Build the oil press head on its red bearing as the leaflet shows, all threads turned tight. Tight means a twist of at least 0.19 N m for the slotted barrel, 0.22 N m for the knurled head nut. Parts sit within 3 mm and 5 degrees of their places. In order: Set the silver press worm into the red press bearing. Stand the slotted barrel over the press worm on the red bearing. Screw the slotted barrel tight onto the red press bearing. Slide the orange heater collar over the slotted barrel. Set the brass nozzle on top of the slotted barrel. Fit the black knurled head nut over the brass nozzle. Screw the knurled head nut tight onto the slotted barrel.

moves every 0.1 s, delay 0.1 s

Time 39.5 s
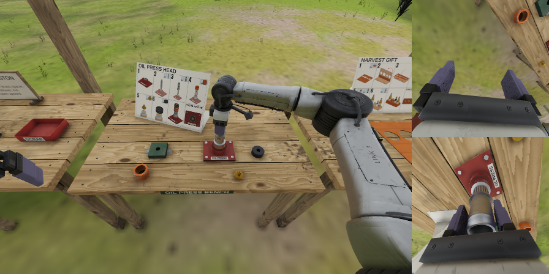C547 R515621374500600500475500403051e586569333 L407576283502599511583492556094e388542200 E462547

R499500499500496500500
R500500500500478500500
R500500500500458500500
R500500500500448500500
R500500500500446500500
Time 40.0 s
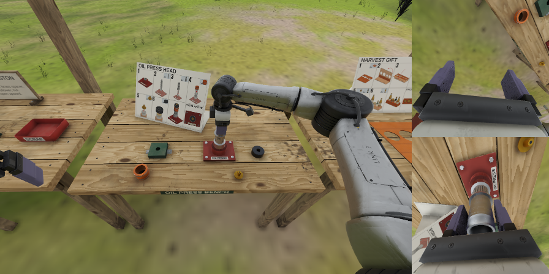C547 R515621374500600500507500400051e586570333 L407576283502599511583492556094e388542200 E462547

R500500500500446500500e500499500
R500500500500446500500
R500499500500446500500
R500500500500446500500
R500500500500446500500
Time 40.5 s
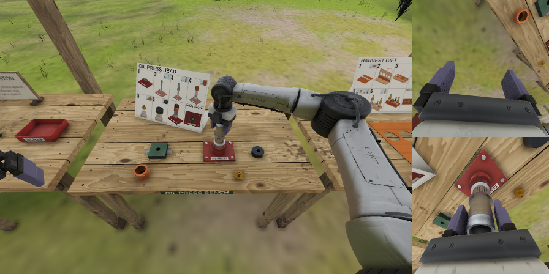C547 R515621374500600500587500451051e586571334 L407576283502599511583492556094e388542200 E462547

R500500500500447500500e499498500
R500500500500447500500
R500500500500446500500
R500500500500446500500
R500500500500446501500
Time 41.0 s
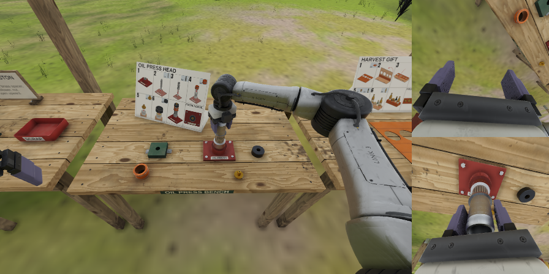C547 R515620374500600500589500546051e586570334 L407575283502599511583492556094e388542200 E462547

R500500500500446501500
R500500500500446500500e500499500
R500500500500447500500
R500500500500447500500
R500501500500446500500
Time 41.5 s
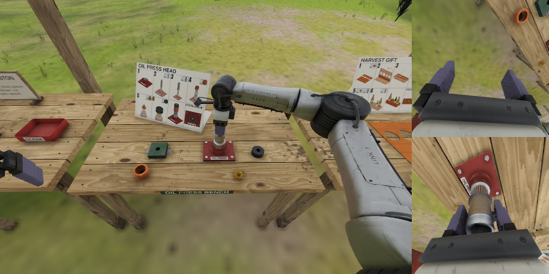C547 R515621374500600500511500599051e586571334 L407576283502599511583492556094e388542200 E462547

R500499500500446500500
R500500500500446500500e499497500
R500500500500446500500
R500499500500446500500
R500500500500447500500
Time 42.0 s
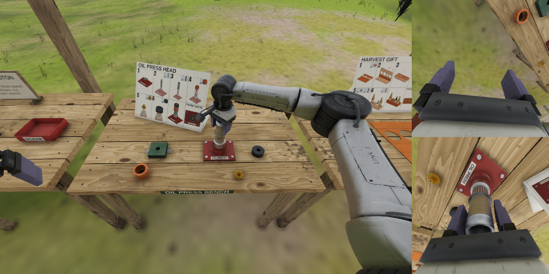C547 R515620374500600500422500563051e586571334 L407575283502599511583492556094e388542200 E462547

R500501500500447500500
R500500500500446500500
R500500500500446500500e500498500
R500500500500446500500
R500500500500446500500
